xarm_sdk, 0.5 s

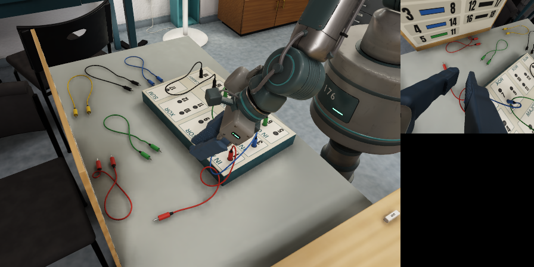R 646 107 937, 50 -34 -80, -56 -83 0, 19. Base. Camera 822 519 1402, -28 -66 -70, -93 37 3
arm.set_servo_cartesian([646.1, 106.6, 936.7, 179.9, -37.3, -34.2])
arm.set_gripper_position(177)
base.move(0.0, 0.0, 0.0)

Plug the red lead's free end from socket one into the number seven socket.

arm.set_servo_cartesian([688.1, 124.8, 913.7, 179.3, -42.0, -23.9])
base.move(0.1, 0.1, 0.0)
